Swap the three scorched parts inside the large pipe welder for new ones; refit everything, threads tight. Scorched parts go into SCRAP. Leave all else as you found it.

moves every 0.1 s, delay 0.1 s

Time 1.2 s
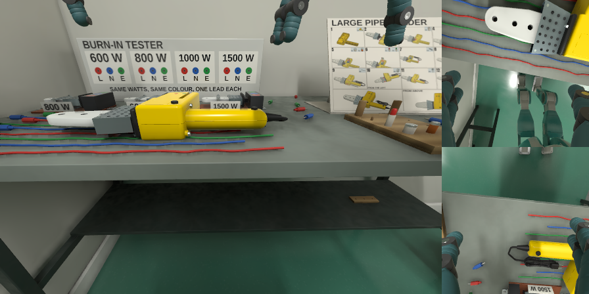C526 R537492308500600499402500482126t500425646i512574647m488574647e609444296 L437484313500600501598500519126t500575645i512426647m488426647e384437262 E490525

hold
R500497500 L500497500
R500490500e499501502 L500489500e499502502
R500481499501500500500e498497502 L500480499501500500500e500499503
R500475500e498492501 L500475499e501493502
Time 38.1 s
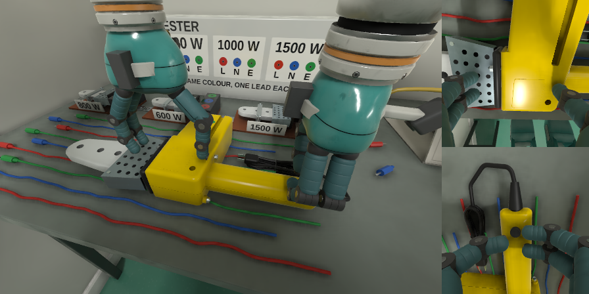C540 R527548288501600505479505402014t500484629i512515631m488515630e596472265 L479541302502600500597498477091t500555645i512447647m488447647e404475298 E514540

L496516497t500499500
L496518497
Lt500498501
Lt500497502
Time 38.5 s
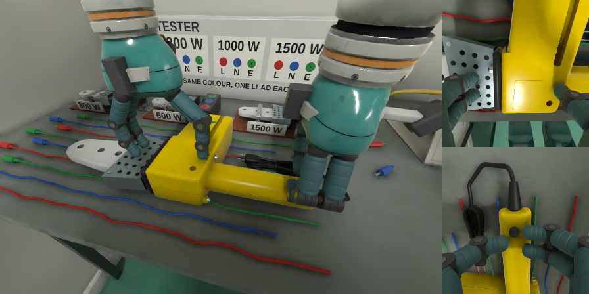C540 R529548287501600505478505403014t500484629i512515631m488515630e598473263 L480542301506600500597494476092t500556644i512447647m488447647e403476296 E514540

hold
Lt500496503
hold
Lt500495503
R501499502
R501499503 Lt500494503
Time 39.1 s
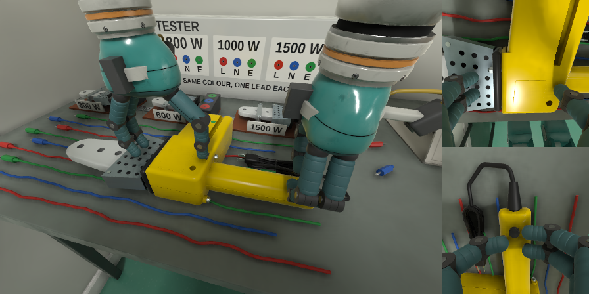C540 R527548288501600505479505402014t500484629i512515631m488515630e596473265 L478541302507600500597493477092t500556645i512447647m488447647e401476297 E514540

hold
hold
Lt500494502
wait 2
Lt500493502
R500499501501500499500
hold
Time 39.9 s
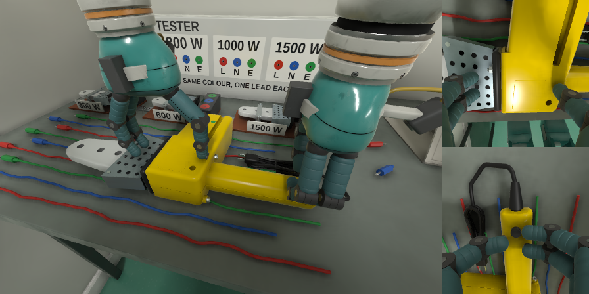C540 R527548289502600506479506402014t500484629i512515631m488515630e596472265 L478541302508600500597493477091t500555646i512447647m488447647e400476297 E514540

R501500501500500500500
R501500501
Lt500492502
Lt500492501
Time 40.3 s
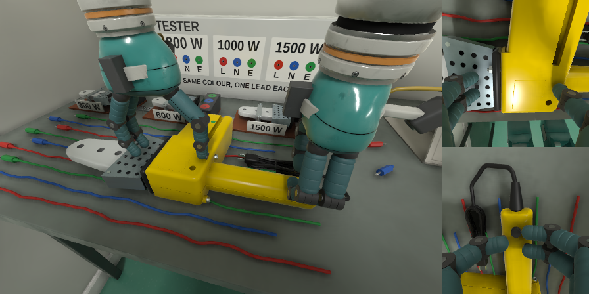C540 R527548289502600506479506402014t500484629i512515631m488515630e596472265 L479541302508600500597493477090t500555646i512447647m488447647e400476297 E514540

hold
R500501500
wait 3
R500502501
R500504501
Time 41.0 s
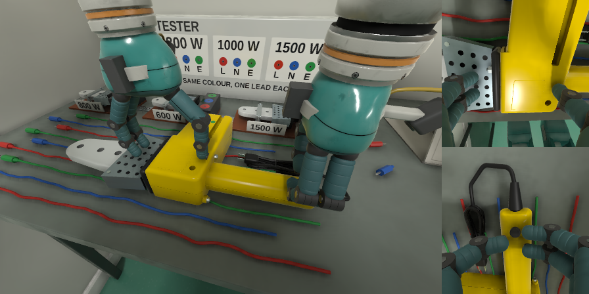C540 R527548288502600506479506402014t500484629i512515631m488515630e596472265 L479541302507600500597493477090t500554645i512447647m488447647e401476297 E514540

R500505501
R500504501499500501500 Lt500492502
R500504501
R501503501500500500500
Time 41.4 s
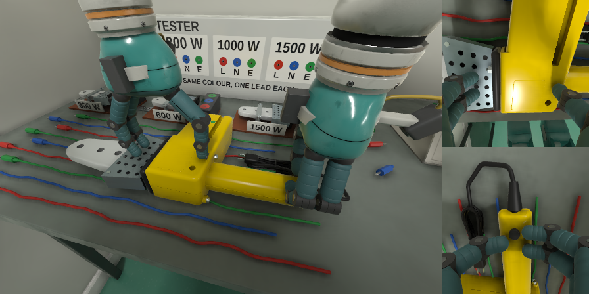C540 R527550288501600505479505402014t500484629i512515630m488515630e596474265 L479541302507600500597493477090t500554645i512447647m488447647e401476297 E514540

hold
hold
Rt500505500i500496500m500495500
hold
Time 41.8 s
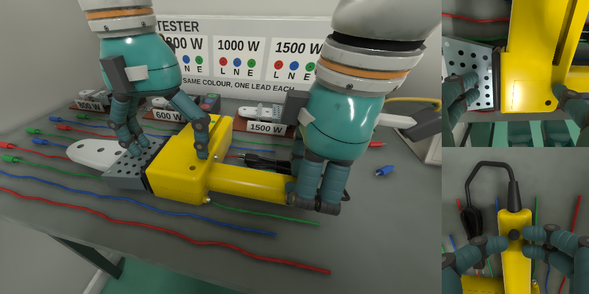C540 R527550288501600505479505402010t500486630i512513630m488513630e596474265 L479541302507600500597493477090t500555645i512447647m488447647e401476297 E514540

R501502501t500505500i500496500
Rt500499500i500496501m500495501 Lt500491502
Ri500500501m500495501
Rm500495500
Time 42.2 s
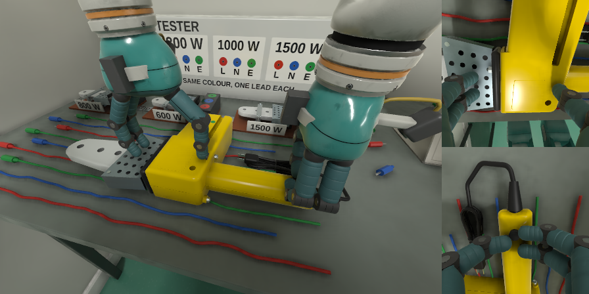C540 R527550288501600505479505402006t500486630i512510630m488508631e596474265 L479541302507600500597493477090t500554645i512447647m488447647e401476297 E514540

Rt500505497i500497498m500497498
Rt500515491i500489494m500491493
Rt500522483i500482489m500485488
Rt500524481i500479487m500485489
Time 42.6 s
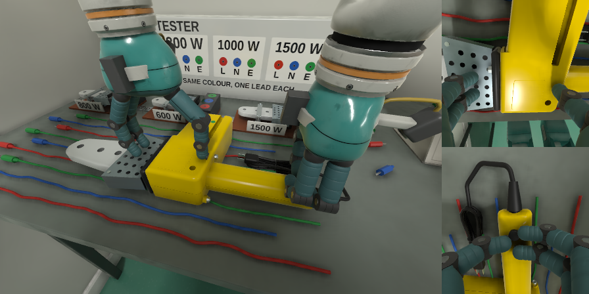C540 R527550289501600505479505402000t500488630i512512630m488499625e596474265 L479541302507600500597493477090t500554645i512447647m488447647e401476297 E514540

Rt500524480i500477485m500489493
Rt500524480i500476485m500492496
Rt500525479i500475484m500493496
Ri500474484m500493496
hold
